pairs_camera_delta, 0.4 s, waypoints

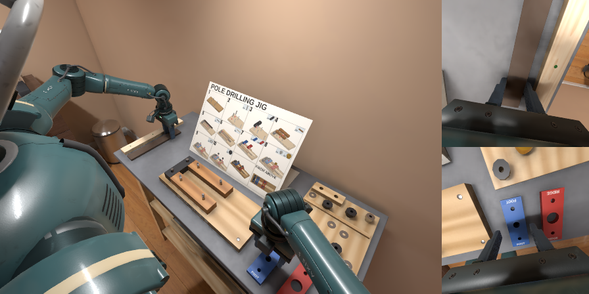R 125 270 543, 2 75 66, 70 46 -55, 59. L -240 -59 989, 1 75 66, -72 -45 53, 36. Base. Camera 618, -2 -75 -66

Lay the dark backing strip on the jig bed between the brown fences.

R: position x=+0 y=+0 z=+0 | L: position x=-3 y=-25 z=-73 rotation rx=+0.5 ry=+8.5 rz=+7.0 grip=-10 | base forward=+0 left=+0 turn_left=+0.0
